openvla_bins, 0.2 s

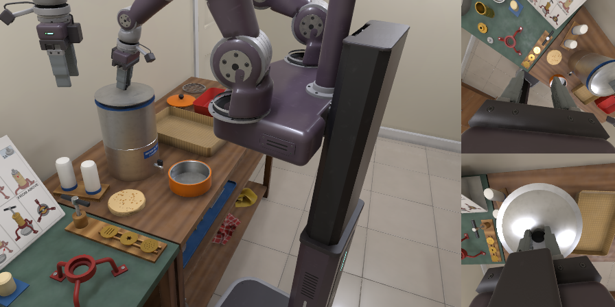R -363 -239 1215, -27 77 57, 25 -52 82, 27. L -370 -176 812, -3 84 55, -11 -55 83, 56. Base. Camera 1579, 3 -84 -54

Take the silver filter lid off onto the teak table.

128 123 125 128 128 128 57 128 128 128 128 128 128 152 128 128 128
